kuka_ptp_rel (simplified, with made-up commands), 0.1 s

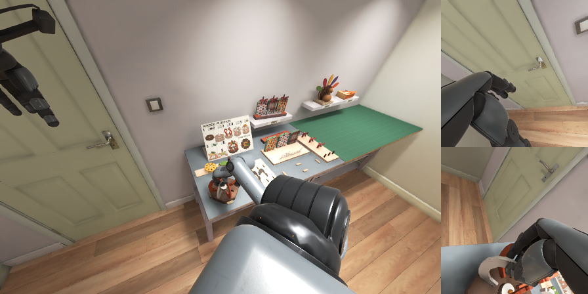R joints -23 15 24 116 47 -68 -39, 378 -447 150, 4 0 -100, 96 27 4, 4, tips 17 37 123, 24 58 125, 6 57 124, -14 43 57. L joints 114 35 -68 65 -100 90 -125, 588 -80 661, 0 0 -100, -100 0 0, 96, tips 17 13 122, 29 -106 123, 6 -107 125, -18 -107 121. Torso joints 830. Camera 100 -69 814, 44 -61 -65, -81 -59 0

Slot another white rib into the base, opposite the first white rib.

R: PTP_REL {A1 -0.29, A2 1.57, A3 1.43, A4 0.28, A5 2.77, A6 -1.55, A7 -1.25}
R: GRIP(5.8)
R: SET_thumb({thumb_x -0.1, thumb_y -2.4, thumb_z -1.0})
R: SET_index({index_x 0.0, index_y 2.5, index_z 0.0})
R: SET_middle({middle_x 0.0, middle_y 3.1, middle_z -0.4})
L: PTP_REL {A1 0.05, A2 -0.17, A3 -0.03, A4 -0.18, A5 -0.03, A6 0.00, A7 -0.02}
